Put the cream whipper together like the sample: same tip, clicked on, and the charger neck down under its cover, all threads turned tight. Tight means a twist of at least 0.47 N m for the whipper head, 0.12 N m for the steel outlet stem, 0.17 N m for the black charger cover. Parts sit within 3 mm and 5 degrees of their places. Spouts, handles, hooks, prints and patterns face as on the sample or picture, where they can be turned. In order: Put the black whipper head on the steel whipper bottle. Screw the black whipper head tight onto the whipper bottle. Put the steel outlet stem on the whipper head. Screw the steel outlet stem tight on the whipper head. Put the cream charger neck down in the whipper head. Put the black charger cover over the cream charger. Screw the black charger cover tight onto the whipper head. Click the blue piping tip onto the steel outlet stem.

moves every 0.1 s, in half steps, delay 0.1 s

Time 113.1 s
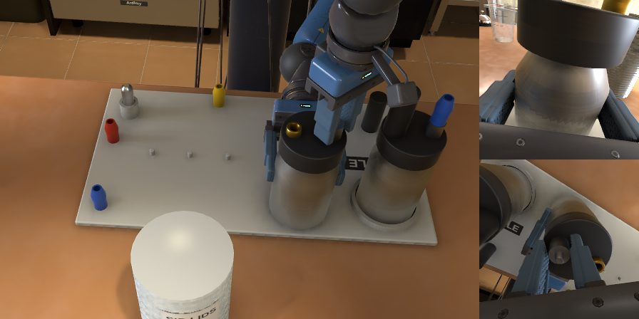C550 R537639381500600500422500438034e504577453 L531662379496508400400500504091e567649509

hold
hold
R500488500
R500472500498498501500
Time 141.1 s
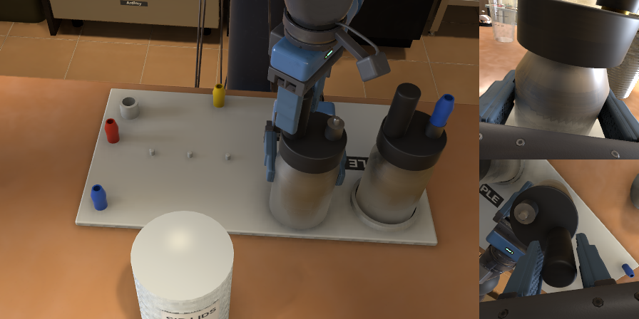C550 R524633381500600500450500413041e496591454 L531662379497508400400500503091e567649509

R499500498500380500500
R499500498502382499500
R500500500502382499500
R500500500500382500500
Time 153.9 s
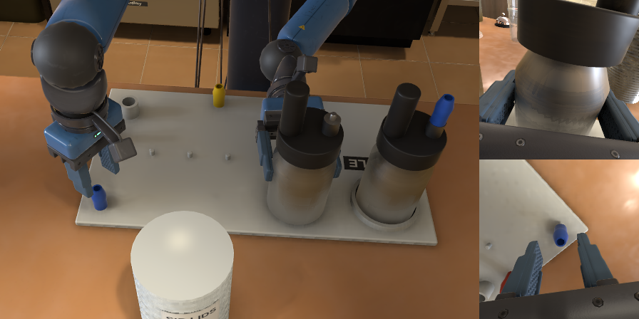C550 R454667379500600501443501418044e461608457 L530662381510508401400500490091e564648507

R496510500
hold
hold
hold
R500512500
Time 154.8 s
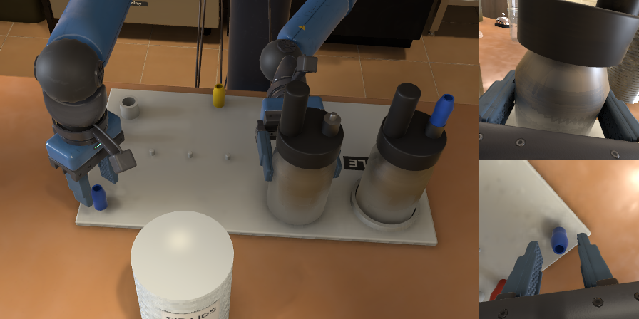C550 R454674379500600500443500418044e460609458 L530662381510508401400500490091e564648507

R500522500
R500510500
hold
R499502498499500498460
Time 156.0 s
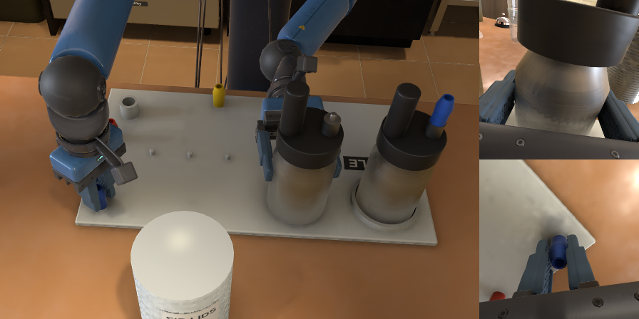C550 R453679379500600500443500418022e460609458 L530662381510508401400500490091e564648507

R501488497
R504472498
R516448497500502500500
R531430492499504498500
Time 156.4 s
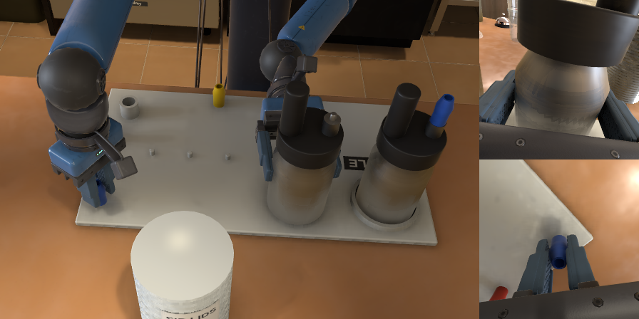C550 R454675379500600500443500418022e460609458 L530662381510508401400500490091e564648507

R551420486499504498500
R566418481497504499500
R575420480497506499500
R579424480496506497500
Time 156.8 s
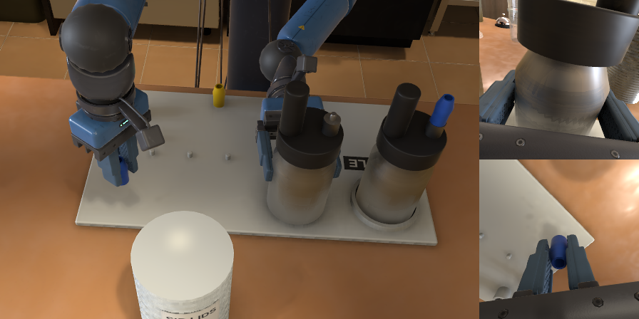C550 R466657376501600498440498420022e465608457 L530662381510508401400500490091e564648507

R582428481496506497500
R582430481498506496500
R584430482498504496500
R587432483497504499500
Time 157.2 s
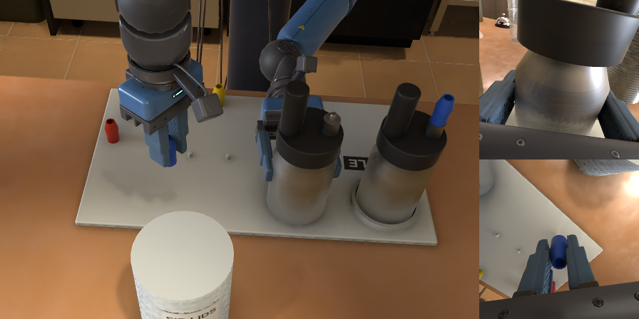C550 R484641372503600495436498423022e474599453 L530662381510508401400500490091e564648507

R589436486497504499500
R591438487499504498500
R593442491499504498500
R594444497
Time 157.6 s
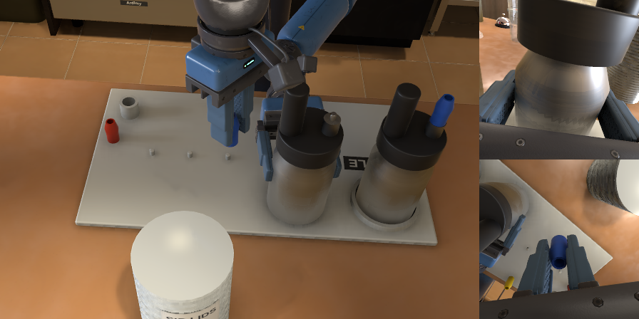C550 R505627369503600494434498425022e484586449 L530662381510508401400500490091e564648507

R597454507
R597466518503496501500
R586492536505492502500
R572514548506490504500
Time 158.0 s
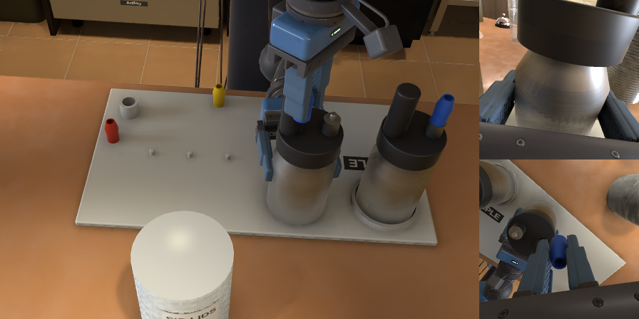C550 R526618372503600495435498424022e496570449 L530662381510508401400500490091e564648507

R550534549506488504500
R532536543505488502500
R516534528505492502500
R506522513503494501500
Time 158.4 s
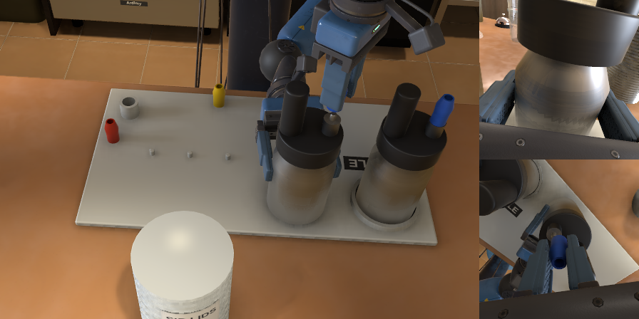C550 R536624382500600499442500419022e503579453 L530662381510508401400500490091e564648507

R503510505
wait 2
R499500498
hold
R496506497
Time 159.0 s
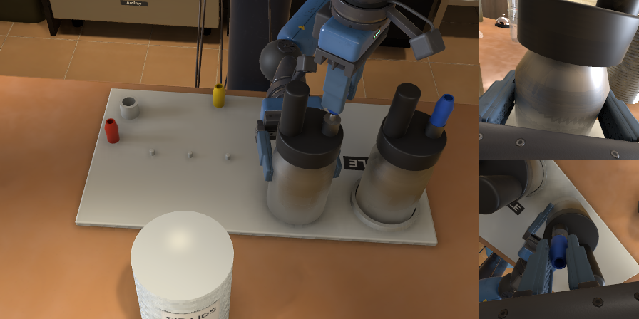C550 R537627383500600500443500418022e503582454 L530662381510508401400500490091e564648507

R496512497
R499514498
R499514498
R499514498
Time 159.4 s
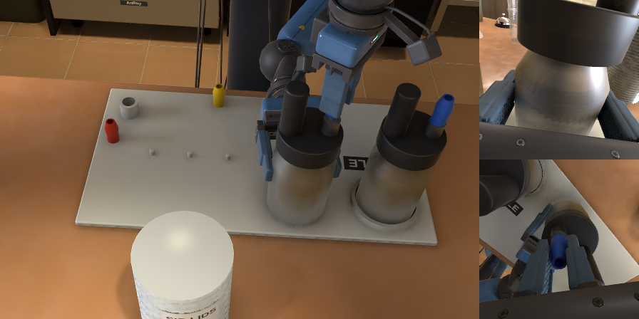C550 R536628383500600500443500418022e503583454 L530662381510508401400500490091e564648507

R498516501
hold
hold
R499520498503500501500
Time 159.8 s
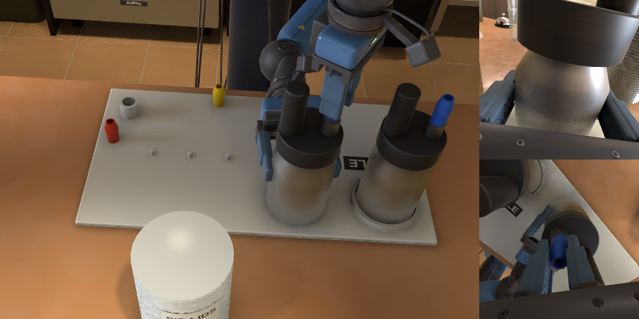C550 R536629383500600499443500418022e503583454 L530662381510508401400500490091e564648507

R499524498
R497528499
R497532499
R497536499
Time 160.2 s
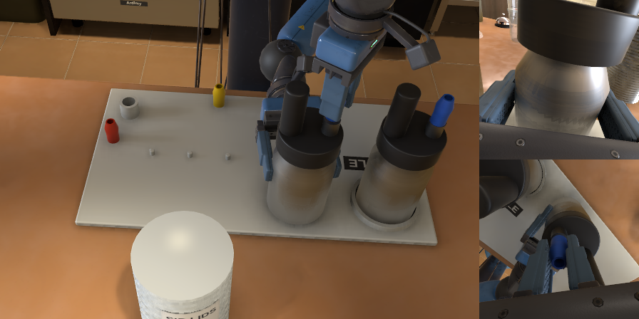C550 R536630383500600500443500418022e503582454 L530662381510508401400500490091e564648507

R497538499
hold
R497528499
hold
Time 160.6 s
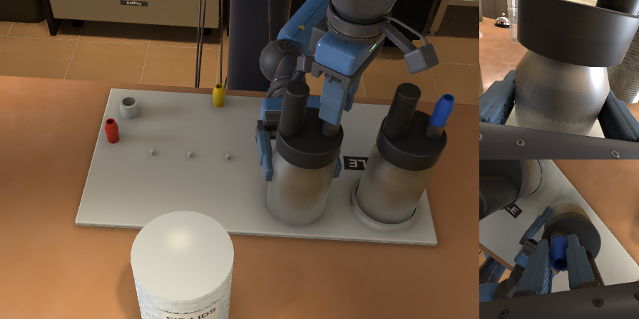C550 R537631383501600499443500418022e503583454 L530662381510508401400500490091e564648507

hold
R497520499
R497510499
R497502499
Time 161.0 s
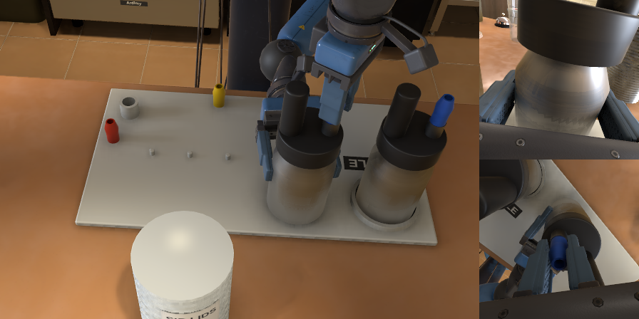C550 R537631383501600499443500418022e503583454 L530662381510508401400500490091e564648507

R497496499
R497494499
hold
hold
R498496501 L501506502
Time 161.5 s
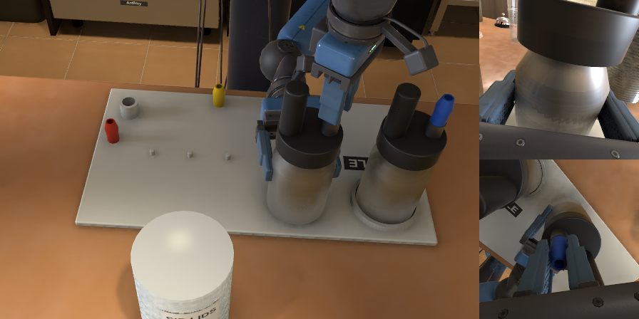C550 R536631383500600500443500418022e503583454 L530662381510508401400500490091e564648508

R500500500500500500515 L501502502503500501510
L501500502
R498500501 L501500502500500500500
hold
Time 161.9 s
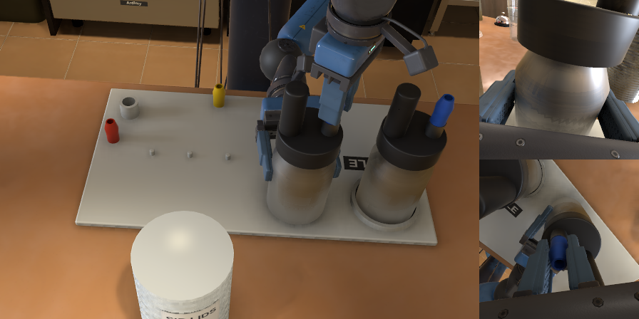C550 R536631383500600500443501418022e503583454 L530662381509509401400500491091e564648508

L499500503
hold
R500500500 L499500503
R500490500 L500498513
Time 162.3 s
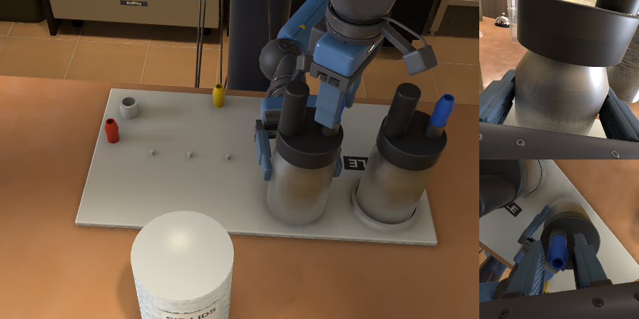C550 R536631383500600500443500418037e503583454 L530662381510509401400500490094e564648508

R501476502 L498496528
R501456502500498500500 L496492546
R497440499500494500500 L494488561
R483442493500492500500 L494488565
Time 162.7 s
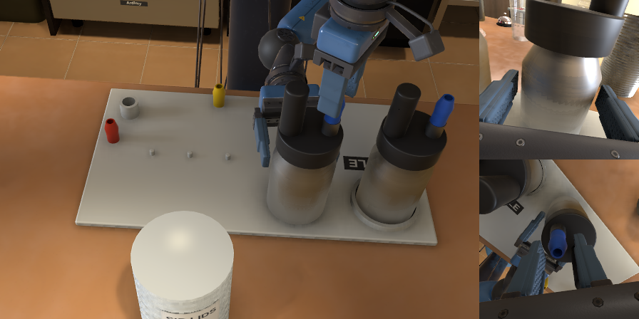C550 R536624382500600500444500417037e503581454 L529661388509509401400500491094e566649512

R465454488500492500500 L496490560
R438474481 L496492542
R417488476500500500540 L496496524
R406502474500502500540 L496498511
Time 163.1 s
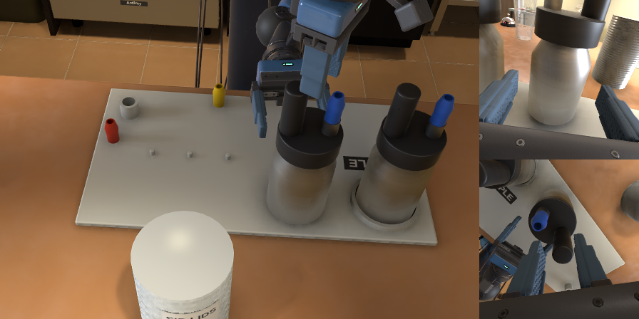C550 R526616379500600500448500415037e499577451 L529658400509509401400500491094e571650521

R404510475500504500540
R408516480500506500540 L500500500
R419520484500506500540
R434520487501504502539
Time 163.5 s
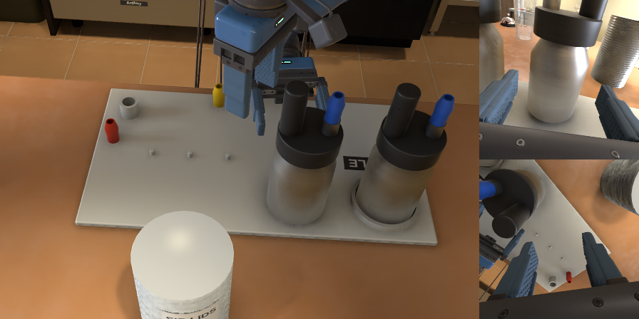C550 R506618374501600500445501416062e488581449 L528659401509509401400500490094e572650522

R448514489
R466510494498502501500
R480508496
R492504497500502500500
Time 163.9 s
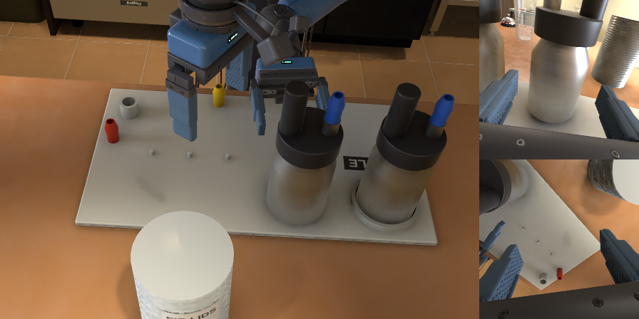C550 R496621372500600500444500417094e482583448 L528659401510509401400500490094e572650522

hold
R501498502
hold
hold
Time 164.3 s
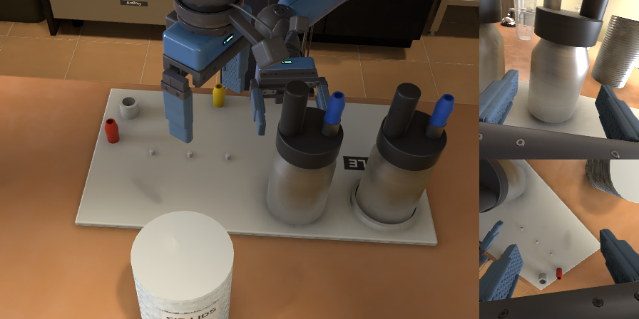C550 R495622372500600500443500418094e481583448 L528659401510509401400500490094e572650522

hold
hold
hold
hold
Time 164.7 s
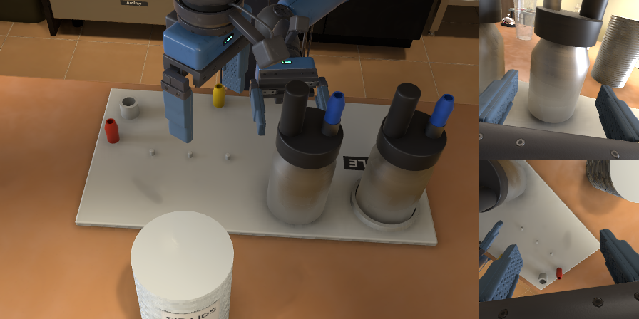C550 R495622372500600500443500418094e481584448 L528659401510509401400500490094e572650522

hold
hold
hold
hold
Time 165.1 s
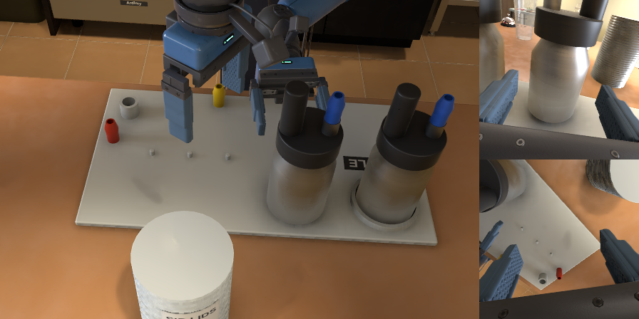C550 R495622372500600500443500418094e481584448 L528659401510509401400500490094e572650522

done
